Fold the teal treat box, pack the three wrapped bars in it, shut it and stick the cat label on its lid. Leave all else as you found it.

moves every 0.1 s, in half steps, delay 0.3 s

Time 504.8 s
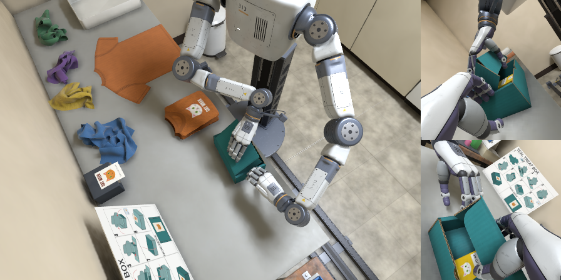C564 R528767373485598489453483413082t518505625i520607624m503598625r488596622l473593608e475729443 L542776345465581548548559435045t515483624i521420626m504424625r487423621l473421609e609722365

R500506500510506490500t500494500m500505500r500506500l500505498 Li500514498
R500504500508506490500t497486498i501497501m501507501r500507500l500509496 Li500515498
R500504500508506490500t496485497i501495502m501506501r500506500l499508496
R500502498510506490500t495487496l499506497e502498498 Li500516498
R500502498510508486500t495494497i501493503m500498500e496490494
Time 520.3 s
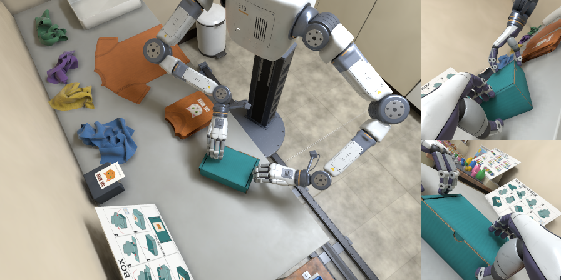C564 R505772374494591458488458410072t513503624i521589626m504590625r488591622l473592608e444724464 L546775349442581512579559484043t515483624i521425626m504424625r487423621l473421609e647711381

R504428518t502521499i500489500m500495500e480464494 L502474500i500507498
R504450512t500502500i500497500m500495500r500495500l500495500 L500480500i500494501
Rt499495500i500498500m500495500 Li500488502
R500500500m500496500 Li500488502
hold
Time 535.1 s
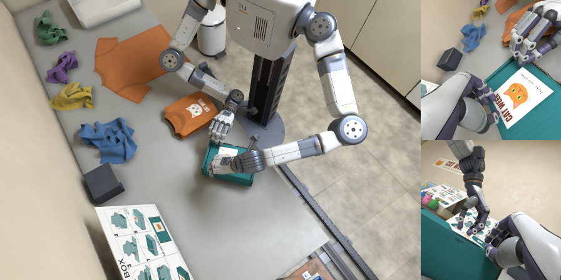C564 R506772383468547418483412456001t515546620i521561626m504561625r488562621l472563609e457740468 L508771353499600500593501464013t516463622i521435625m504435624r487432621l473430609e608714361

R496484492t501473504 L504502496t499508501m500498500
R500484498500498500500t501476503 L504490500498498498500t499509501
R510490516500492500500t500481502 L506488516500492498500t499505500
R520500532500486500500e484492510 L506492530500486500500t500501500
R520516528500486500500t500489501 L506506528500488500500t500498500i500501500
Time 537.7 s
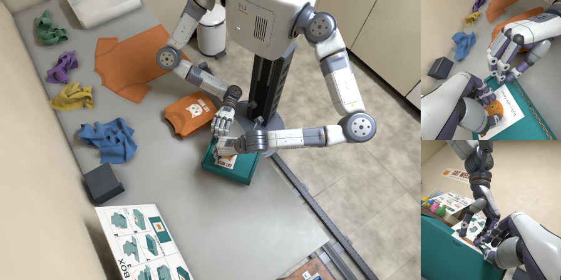C564 R509770387476546415487411456009t515538623i521561626m504561625r488562621l472563609e453738469 L513771373500600499592500462025t514473625i521432625m504433625r487432621l473430609e616713363

R502448506t508465497i500508499m500508500r499508500l500508500e480480496 L504508498
R474444524500500500500t505471494i500515500m500514501r500513500l501513500e460472517 L504498500t502501500
R443446535502500500500t503484495m500513501r500513500l500512500e437458537 L502488502t499501500i500501500
R424452533508496498500t492516501r500508500l500508500e423440551 L506488518t498501500i500501500
R418462525516492496500t490526503e419424557 L512498532t497500500
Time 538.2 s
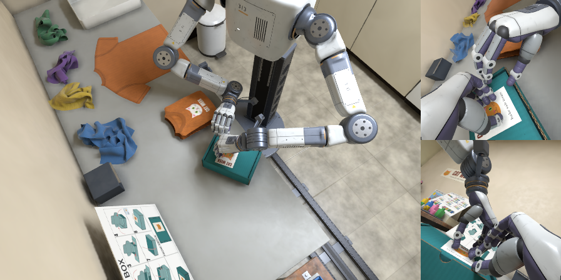C564 R509760388476547415487412454053t526497625i521565625m504566625r488566621l472568609e448734469 L514771374500600500592500462026t518473624i521432625m504433625r487432621l473430609e616713363

R416470513522488496500t491524502e421410561 L512508524
R418480505526486494500t496512500e431404561 L504514508
R416482503530484494500t498505500 L500518498
R424484503526486494500 L498518498
R454490501516492496500
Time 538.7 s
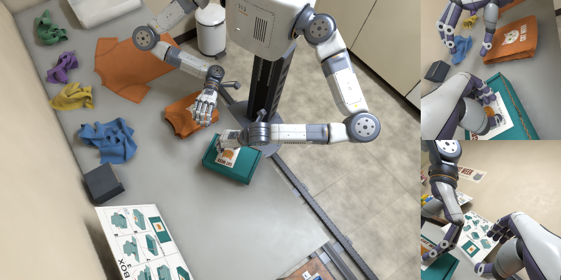C564 R488750394483559421489419442047t516514625i521576626m504576626r488577622l472579609e427712485 L516770379500600500592500462026t515474624i521433625m504432625r487432621l473430609e618713363

R486498500 Lt499499500
L502508498t499498500i500499500
L502502498
L500498498
L500496500
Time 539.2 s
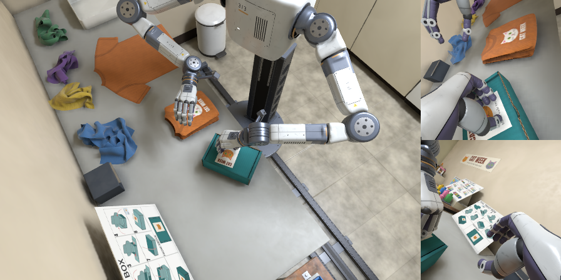C564 R476747396491571430492430429044t515517625i521576626m504576626r488577622l472579609e421700494 L516771379500600500592500462027t515475624i521433625m504433625r487432621l473430609e618713363

L500492500
L502484498t500508500i500493500m500493500r500493500l500493500
L500454488t500510500i500491500m500491500r500491500l500491500
L506430476m500493500
L529436462
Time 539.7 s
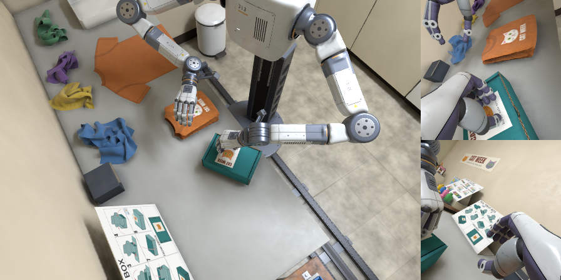C564 R476747395491571430491430429044t515517625i521576626m504576626r488577622l472579609e421700494 L516770378500600500592500462026t515473624i521432625m504432625r487432621l473430609e619712363

L553454451
L565464445
L569468443
L569470445
L567470443
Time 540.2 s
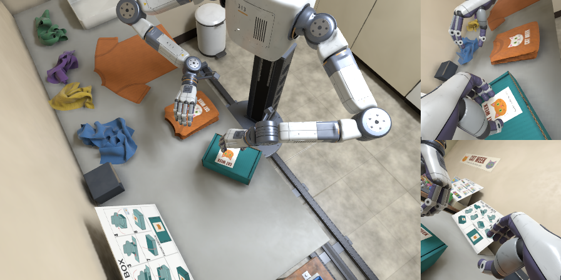C564 R476747395491571430491430429044t515517625i521576626m504576626r488577622l472579609e421700494 L524755369500600500592500462044t514483624i521424625m504424625r487423621l473421609e628703364

L567470443
L561472449
L536484471
L512496490
hold
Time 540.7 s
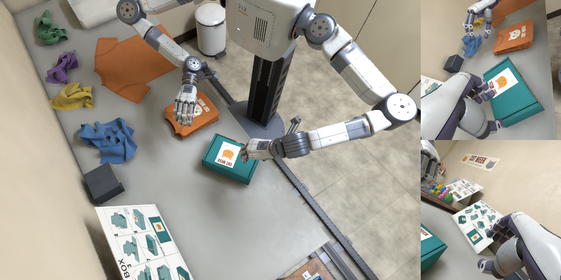C564 R476747395491571430491430429044t515517625i521576626m504576626r488577622l472579609e421700494 L542747354500600500592500462044t514483624i521424625m504424625r487423621l473421609e641694369

hold
hold
hold
hold
hold
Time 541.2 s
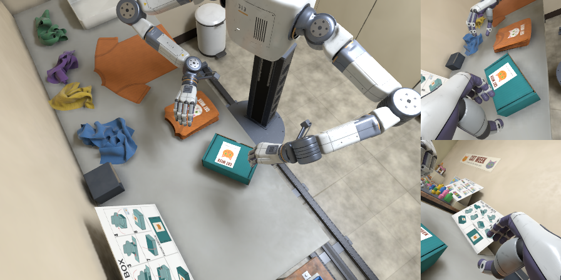C564 R476748395491571430491430429044t515517625i521576626m504576626r488577622l472579609e421700494 L545745352500600500592500462044t514483624i521424625m504424625r487423621l473421609e641693370

hold
hold
hold
hold
hold
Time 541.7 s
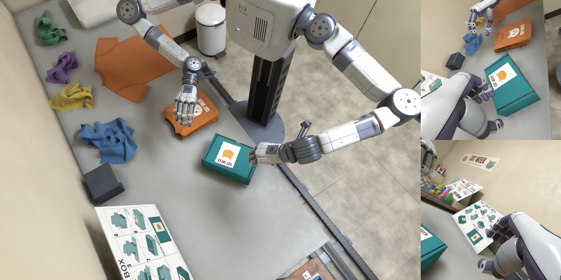C564 R476748395491571430491430429044t515517625i521576626m504576626r488577622l472579609e421700494 L545745352500600500592500462044t514483624i521424625m504424625r487423621l473421609e641693370

hold
hold
hold
hold
hold
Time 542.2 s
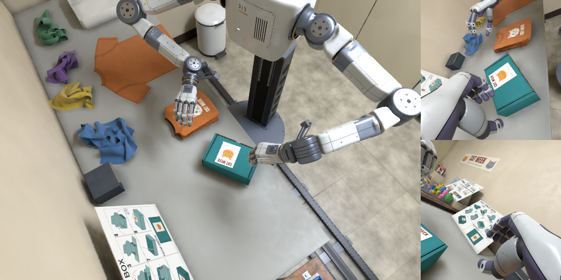C564 R476747395491571430491430429044t515517625i521576626m504576626r488577622l472579609e421700494 L545745352500600500592500462044t514483624i521424625m504424625r487423621l473421609e641693370

done
